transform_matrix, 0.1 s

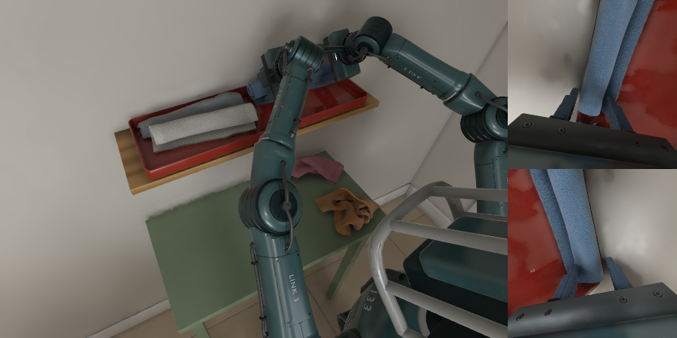R 651 -183 406, 71 -1 -70, 70 1 71, 50. L 648 -6 404, 71 1 -70, -70 0 -71, 50. Base. Camera 53 316 836, 60 -29 -75, -44 -90 -1
right matrix: 0.002 0.704 0.710 0.651 1.000 0.005 -0.008 -0.183 -0.009 0.710 -0.704 0.406; gripper: 0.050
left matrix: 0.005 -0.705 0.709 0.648 -1.000 0.003 0.011 -0.006 -0.010 -0.709 -0.705 0.404; gripper: 0.050
base: 0.000 0.000 0.000

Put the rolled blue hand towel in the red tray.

right matrix: 0.002 0.705 0.709 0.642 1.000 0.005 -0.007 -0.183 -0.009 0.709 -0.705 0.408
left matrix: 0.005 -0.706 0.708 0.640 -1.000 0.003 0.011 -0.006 -0.010 -0.708 -0.706 0.406; gripper: 0.051
